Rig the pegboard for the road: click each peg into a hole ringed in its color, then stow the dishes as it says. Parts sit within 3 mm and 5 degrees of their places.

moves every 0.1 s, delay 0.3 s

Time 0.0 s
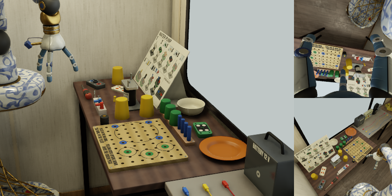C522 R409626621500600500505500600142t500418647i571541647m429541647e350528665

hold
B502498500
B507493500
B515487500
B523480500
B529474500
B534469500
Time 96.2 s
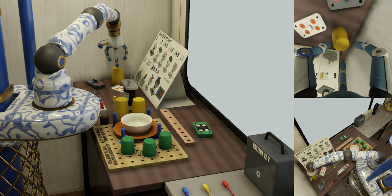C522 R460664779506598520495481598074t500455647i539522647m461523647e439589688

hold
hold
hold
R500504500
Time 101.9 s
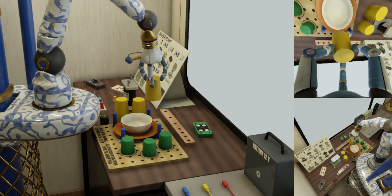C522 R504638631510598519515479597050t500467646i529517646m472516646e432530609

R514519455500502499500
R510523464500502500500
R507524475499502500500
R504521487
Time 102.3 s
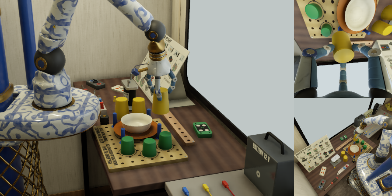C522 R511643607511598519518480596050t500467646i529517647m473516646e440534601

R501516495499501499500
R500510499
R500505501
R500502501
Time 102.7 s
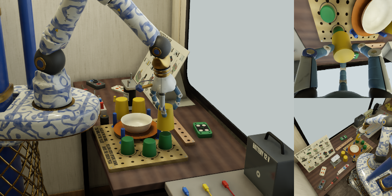C522 R515653595511598518520480596050t500467646i529517646m473516646e447539594

R500501500
hold
hold
Rm511493496
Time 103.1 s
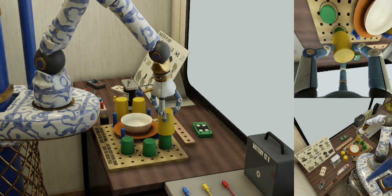C522 R515657595511598518520480596050t500467646i529517646m473516646e449540593

hold
R500500500
R500504500
R499509501
R499515501
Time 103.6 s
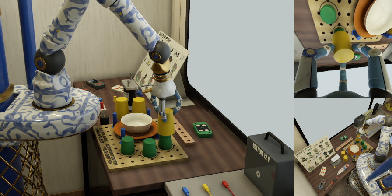C522 R515657595511598518520480596050t500467646i529517646m472516646e449540593

R500521500
R500523500
R500522500
R500516500
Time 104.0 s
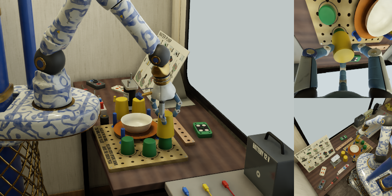C522 R515661595512598518520480596050t500467646i529517646m472516646e451541592

R500510499
R499506500
R499503500
R500501500
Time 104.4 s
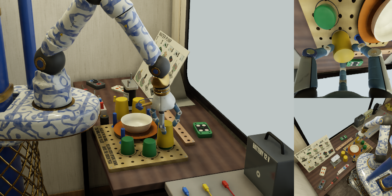C522 R515670595511598518520480596050t500467646i529517646m472516646e457546590

hold
hold
R501501500
R502503500t500507498i490495497m508496497
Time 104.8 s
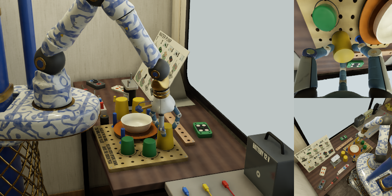C522 R515672595511598518520480596050t500467646i529517646m472516646e458547589

Rt500502499i497498499m503498499
R500501500t500499500i501500500m499500500
Rt500498500m499500500
Rt500498500i502500500m499501500
Rt500497500i502501500m499501500
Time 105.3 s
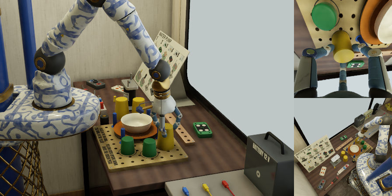C522 R515673595511598518520480596051t500467646i529517646m472516646e458547589

Rt500495500i505503500m494503500
Rt500495500i505503500m494504500
R500500500
R500499500
R500494500
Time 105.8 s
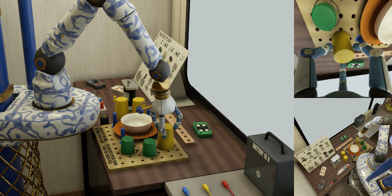C522 R515673595512598518520480596061t500461646i533519647m467519647e458547589

R500488500500501501500t500497500i502501500m497501500
R499478502499501501500t500496500i503502500m497502500
R497472507498502501500
R492476523498502502500
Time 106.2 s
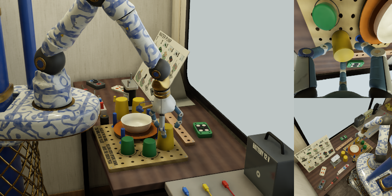C522 R515671595511598518521480596067t500459646i536521647m464521647e458547589

R487485540498502502500
R484492548497503502500
R483495549497503503500
R483497549498503503500
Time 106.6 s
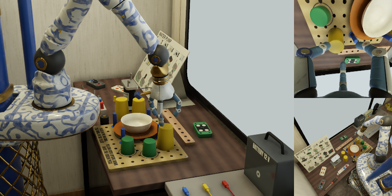C522 R513662600510598515523483596073t500456646i538522647m462522647e452541596

R483498549498502503500
R482499549498502502500
R482500548498503502500
R483501548498503503500
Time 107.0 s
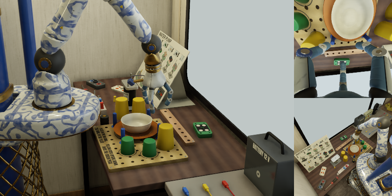C522 R505659624507599510529488595074t500455646i539522647m462523647e448537609

R484502548497502503500
R484504549497502502500
R483506547498503502500
R485508541498503502500
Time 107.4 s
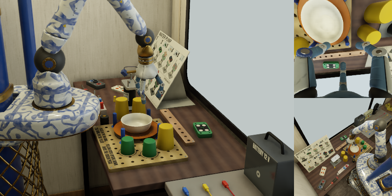C522 R498660645504600505533494594074t500455646i539522647m462523647e445536620

R488510533498503502500
R493512521499502502500
R497512510
R499509503
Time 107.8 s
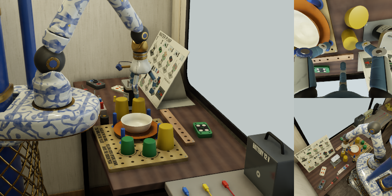C522 R491663665501600501537499593074t500455646i539522647m462523647e446538631

R500505500500501500500
R500503500
hold
hold
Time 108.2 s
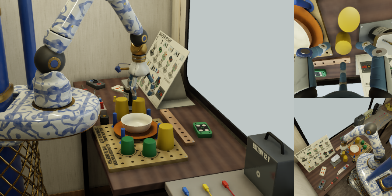C522 R489667669500600500538500592074t500455646i539522647m462523647e449541636

hold
R500504500
R500508500
R500513500
R499517501t500502500i498498500m502498500
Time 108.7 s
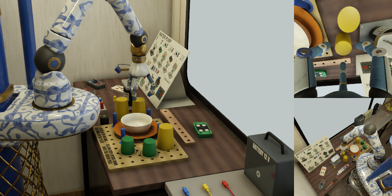C522 R489668669500600500539500592074t500455646i539522647m462523647e450542637

R500515501t500505500i496497500m504497500
R500509500
R500504499t500505500i496498500m504498500
R500503500t500504500i496498500m504498500
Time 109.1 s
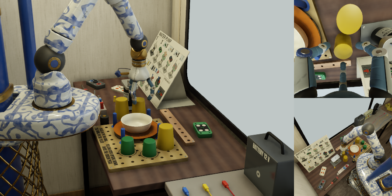C522 R489673669500600500539500592073t500456646i538522647m462522647e453545639

R500502500t500504500i496498500m504498500
Rt500504500i496498500m504497500
Rt500504500i496498500m504497500
Rt500504500i496498500m504498500
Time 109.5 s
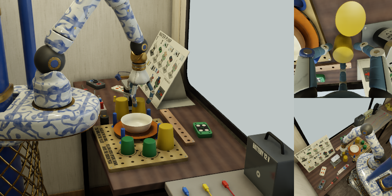C522 R489676669500600500539500592063t500461646i534520647m466520647e454546640

Rt500504500i496498500m504498500
Rt500501500i497498499m503499499
Rt500505499i493496498m507496498
Rt500508497i488493496m512493496
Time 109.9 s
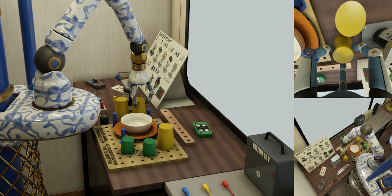C522 R489676669500600500539500592052t500466647i529517647m471517647e454546640

R500499500t500509497i488493496m512493496
R500494500
R500487500
R499477498
R499468495500501500500
R498464485500502500500
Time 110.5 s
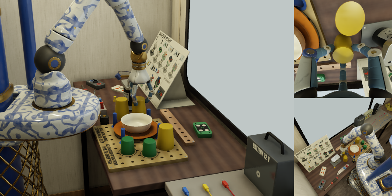C522 R489675669500600500539500592050t500467646i529517647m472516646e454546640

R497464472500503500500
R496471461
R495480455499502501500
R495487452499503501500
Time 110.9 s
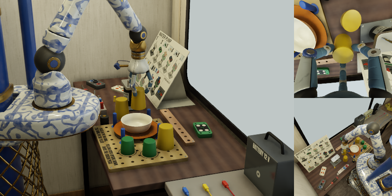C522 R489661664500600500541500591050t500467646i529517647m472516646e446539633

R494491450
R494494449500502500500
R495497449499503500500
R495499450499503500500
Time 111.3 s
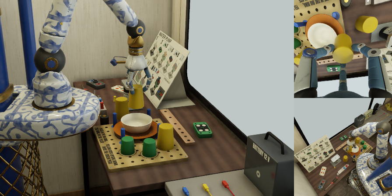C522 R486652644500600500544500590050t500467646i529517647m472516646e436532622

R495500450
R494500449499502501500
R495501449499503501500
R495502450499503500500
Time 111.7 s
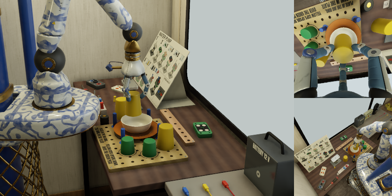C522 R484651622500600501547499588050t500467646i529517647m472516646e429529615

R495502450499502500500
R495503455499502500500
R496505463499503500500
R498507476
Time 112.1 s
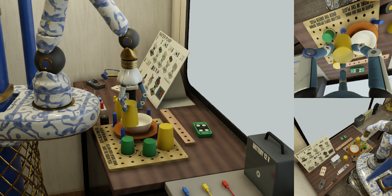C522 R481652603500600501550500586050t500467646i529517647m472516646e427529610

R499509487499501500500i489493496m511492496
R500508495
R500506499
hold
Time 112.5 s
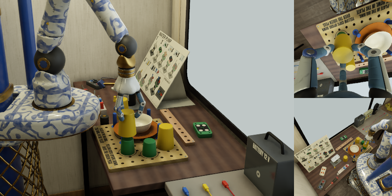C522 R479654586500600501553500585050t500467646i529517646m472516646e430530606

R500501500
hold
hold
hold
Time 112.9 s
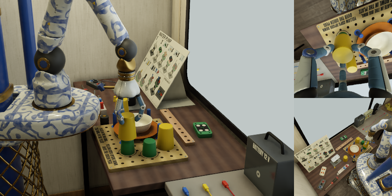C522 R479657585500600500553500585050t500467646i528516646m472515646e432531605

R500504500
R500509500
R500515500
R500520500
R500523500
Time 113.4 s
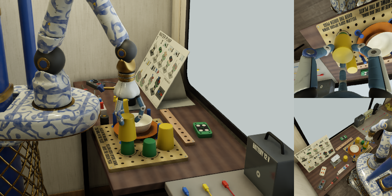C522 R479658585500600500553500585050t500467646i528516646m472515646e433531605

R500522500
R500516500
R500510500
R500505500
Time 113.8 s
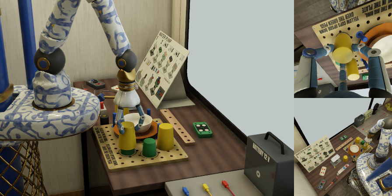C522 R479667585499600500553500585050t500467646i528516646m472515646e441534603

R500503500
hold
R500500500
Ri490492496m511494496
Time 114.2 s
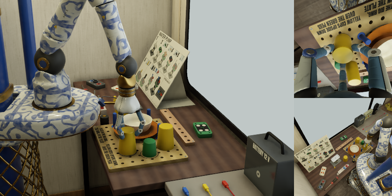C522 R479671585500600500553500585050t500467646i528516646m472515646e446536601

hold
hold
R500501500
R500502501t500507498i492495497m508495497
R500502501t500502499i497498499m503498499
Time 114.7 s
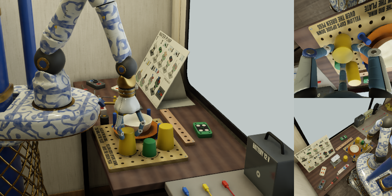C522 R479672585500600500553500585050t500467646i529516646m472516646e446537601

Rt500499500i501500500m499500500
Rt500499500i501501500m499501500
Rt500499500i501501500m498501500
Rt500498500i502501500m498501500
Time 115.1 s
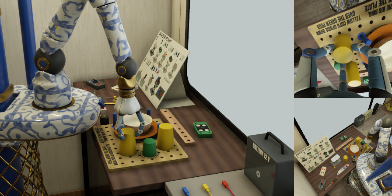C522 R480673586500600500553500585050t500466646i529516646m472516646e447537601

Rt500494500i505503500m495503500
Ri505503500m494504500
hold
Ri502502500
R500495500
